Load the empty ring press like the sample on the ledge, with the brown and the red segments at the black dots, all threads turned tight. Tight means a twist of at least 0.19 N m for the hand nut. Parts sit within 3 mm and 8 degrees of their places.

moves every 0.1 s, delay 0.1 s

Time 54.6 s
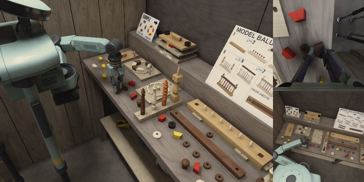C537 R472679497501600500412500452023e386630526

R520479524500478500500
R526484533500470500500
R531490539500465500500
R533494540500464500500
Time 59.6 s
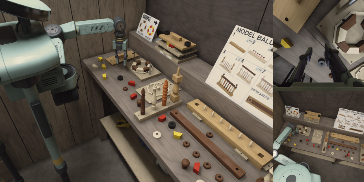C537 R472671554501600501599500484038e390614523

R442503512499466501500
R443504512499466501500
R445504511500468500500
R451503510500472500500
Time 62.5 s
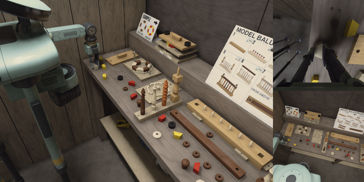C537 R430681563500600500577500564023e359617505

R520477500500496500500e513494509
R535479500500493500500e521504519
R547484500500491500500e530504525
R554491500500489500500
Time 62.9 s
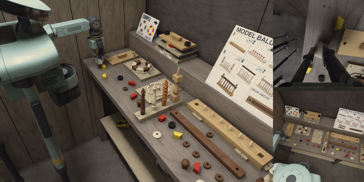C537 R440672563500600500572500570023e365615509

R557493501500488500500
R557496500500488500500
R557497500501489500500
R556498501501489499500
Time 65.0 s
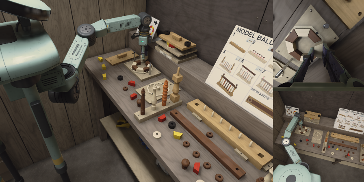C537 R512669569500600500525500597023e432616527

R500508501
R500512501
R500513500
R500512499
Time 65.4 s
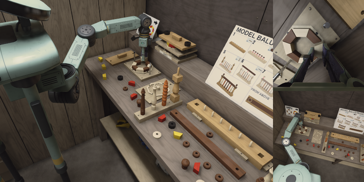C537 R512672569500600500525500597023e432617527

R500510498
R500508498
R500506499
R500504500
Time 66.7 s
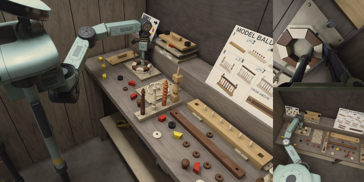C537 R512679569499600500525500597032e432619528

R500487499
R502478493500502500500
R504471483500505499500
R507469470500510500503
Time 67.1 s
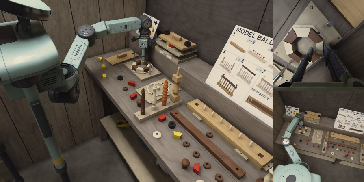C537 R513672567499600500527500596032e432617527

R510469459500514500500e498484494
R514473450499516500500e501487494
R515477447499517500500
R516484446499518501500
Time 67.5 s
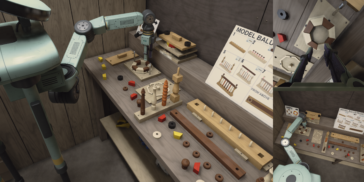C537 R517660548500600500546500589035e431610524

R517492442499518501500e511502499
R516504445499516500500e512512504
R515516447499516500500e512512503
R514524449499515500500e514510501
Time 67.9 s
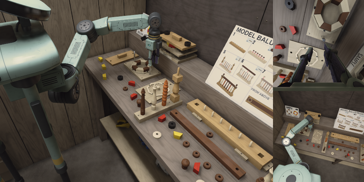C537 R524658525500600500567500574035e435609524

R513529450499515500500e515511501
R510527458499513500500e514511501
R507523467500510500500
R505517476500507500500
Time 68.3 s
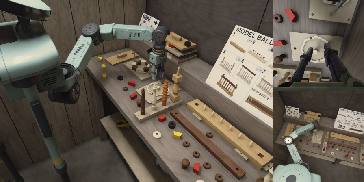C537 R529669505499600500581500559035e441614524

R504511484499504500500
R502506492499502500500
hold
hold
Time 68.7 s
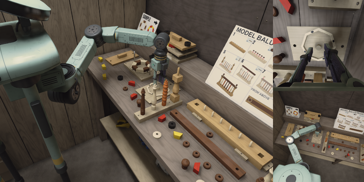C537 R531674499499600500584501554035e444616524

hold
hold
R500507500500500499500
R500514500
R500517500
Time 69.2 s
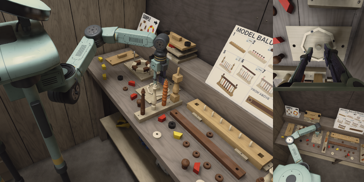C537 R531675499500600500584500554035e444616524

R500516500
R500512500
R500508500500500500465
R500504500
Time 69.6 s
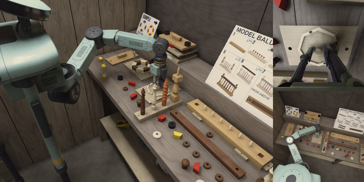C537 R531681499500600500584500554035e444619525

R500503500
hold
hold
hold
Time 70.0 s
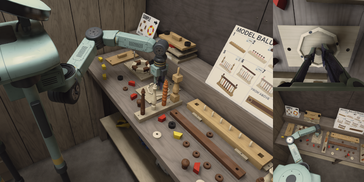C537 R531682499500600500584500554019e444620525

hold
hold
R500491500
R500482500500501499500
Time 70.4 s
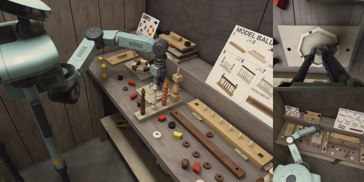C537 R531682499500600500584500554018e444620525

R496471504500505499500
R491462510500511500500
R484457518500521500500
R478457524501530500500e478494503
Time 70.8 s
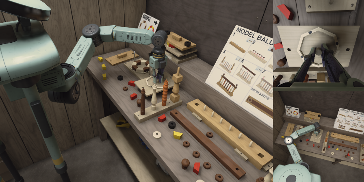C537 R528669502501600500590499544018e441615524

R474461530501534501500
R474467534500536501500
R476477539500537501500
R478487545500537500500
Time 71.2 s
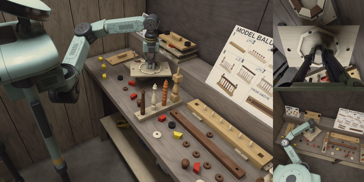C537 R518654515501600500600499495018e431613526

R479495549500538500500
R479499551501538500500e481503503
R481501548501536500500e484499501
R482500546501534500500
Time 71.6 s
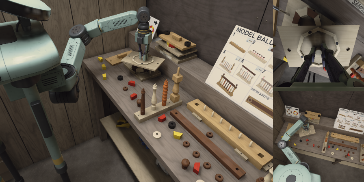C537 R508652536500600500582499443018e423617528

R486501537501528500500
R489501528501521500500e494500500
R493500518501514500500e496494498
R496499511501509500500e497492497
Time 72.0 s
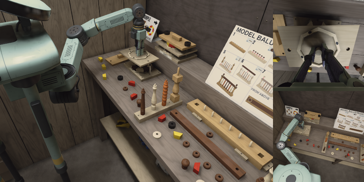C537 R503652550500600500555500417018e419618529

R498499506e498495498
R499500502500501500500e499498499
hold
R500499499
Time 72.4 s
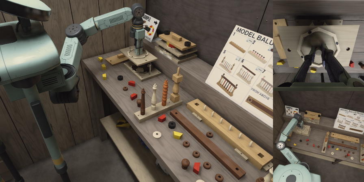C537 R502652553500600500550500414018e418616528

hold
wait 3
R500499499
hold
hold
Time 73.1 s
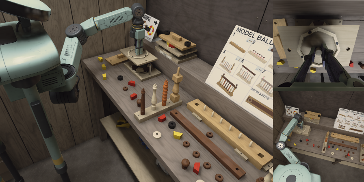C537 R502652552500600500551500414018e418616528

R500499500
R504500502
R509502506500501500500
R513504508
R514504508500501500500
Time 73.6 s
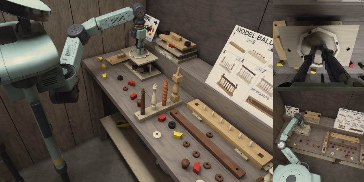C537 R504653554500600500550500413018e420616528

R511503506500501500500
R507504504
R504504503
R502504501
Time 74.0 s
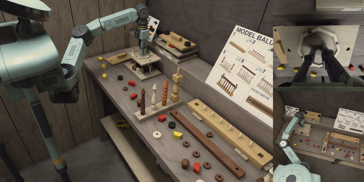C537 R509655556500600500549500413018e426617528

R500503500
R500503500
R500503500
R500504500
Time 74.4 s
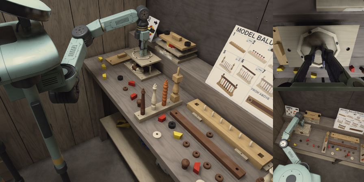C537 R509657556500600500549500413018e426618528

R500503500
hold
hold
hold
R500506500
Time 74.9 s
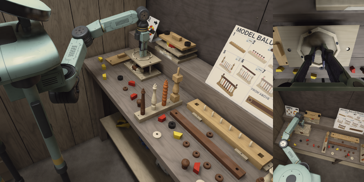C537 R509658556500600500549500413018e426619528

R500513500
R500519500
R500521500
R500520500
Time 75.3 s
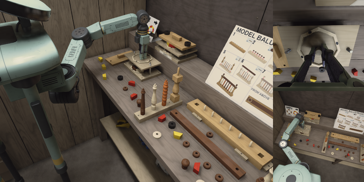C537 R509664556500600500549500413018e425621529

R500516500
R500511500
R500507500
R500504500
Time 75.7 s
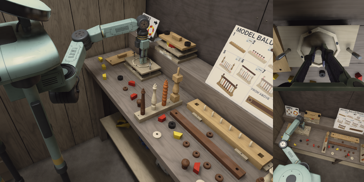C537 R509670556500600500549500413018e424625530

hold
R500501500
R500500500
R500500500500501500500
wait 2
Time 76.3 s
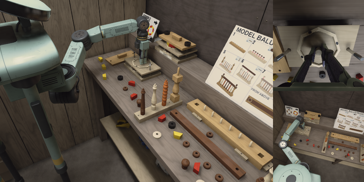C537 R509671556500600500549500413018e424625530

R500500500500500500510
hold
hold
hold
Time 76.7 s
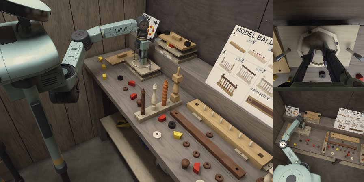C537 R509671556500600500549500413028e424625530

R500499500
R500493500
R499486499500499500507
R492482496500495500500
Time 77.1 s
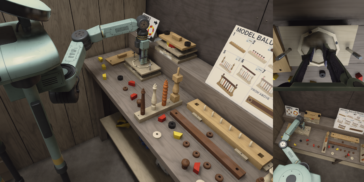C537 R509670556500600500549500413028e424625530

R484483494500490500500
R474490490500484500500
R465497486500479500500
R457504483500474500500
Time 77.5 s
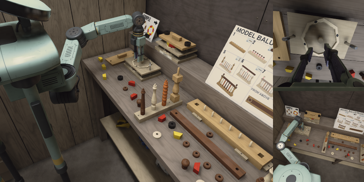C537 R501664553500600500564500423035e417621529

R452507482499471500500
R449510481499470500500
R449511480499469500500
R448511480499469501500e449500482
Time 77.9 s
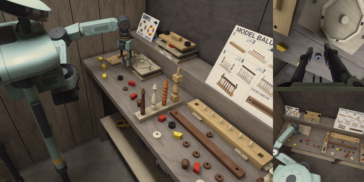C537 R480667545501600501590500456035e395619526

R450510481499470501500
R453510482499472500500
R458509484499475500500
R466507487499479500500
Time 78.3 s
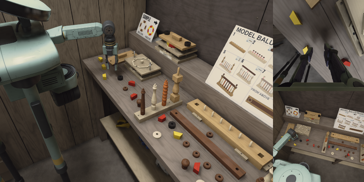C537 R460672537501600501600499497035e374619517

R474506490499484501500
R482504493499489501500
R489503496499494500500
R495501498499497500500
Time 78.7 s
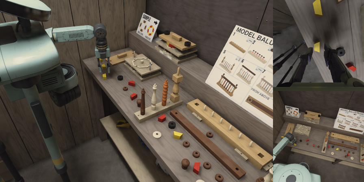C537 R450674533500600501598500518035e363618509

hold
hold
hold
hold
hold
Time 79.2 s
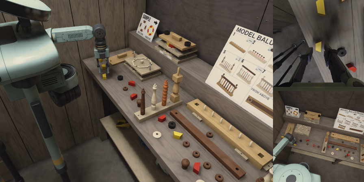C537 R449674533500600500598500520035e362618508

R500501501
hold
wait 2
R499507499501501500500
R499514499501502500500
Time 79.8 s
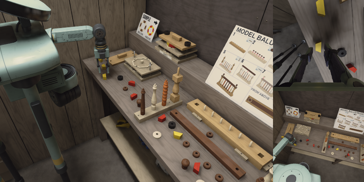C537 R449674533500600500598500520035e362618508

R500518499500502500500
R500516500
R500513500
R500508500500500500465
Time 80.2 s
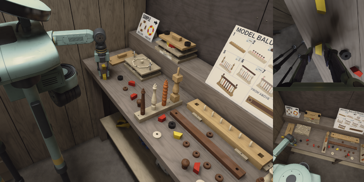C537 R449681533500600500598500517035e362621509

R500505500
hold
hold
R500500500
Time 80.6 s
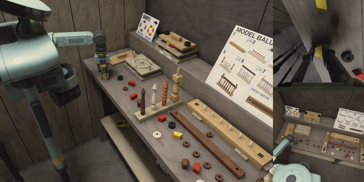C537 R449683533500600500598500517021e362622509

hold
hold
R500493500
R502484500500501500500
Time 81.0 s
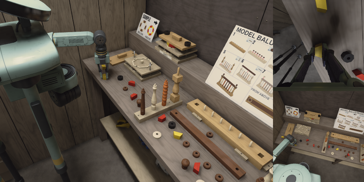C537 R449683533500600500598500517020e361622509

R509478502500506500500
R518477504500513501500
R530478506500523501500
R539482508500530500500
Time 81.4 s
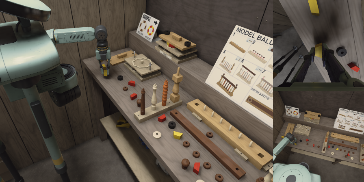C537 R451676533500600500599500511020e365619511

R546486509500535500500
R548488510501536500500
R550490510501537499500
R550490511500538499500
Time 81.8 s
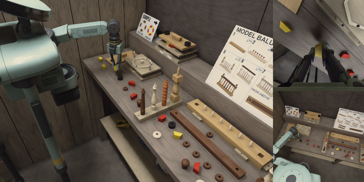C537 R471668537499600500592501461020e383619521

R550491511500538500500
R550491510501537500500
R547492509501535499500
R541493509501532499500
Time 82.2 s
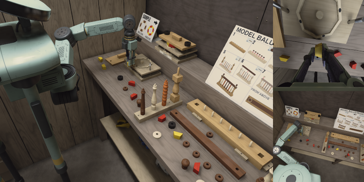C537 R492664542499600500557500418020e405620528

R533494508501526499500
R526495506501520499500
R518497504501514500500
R510498502501508500500
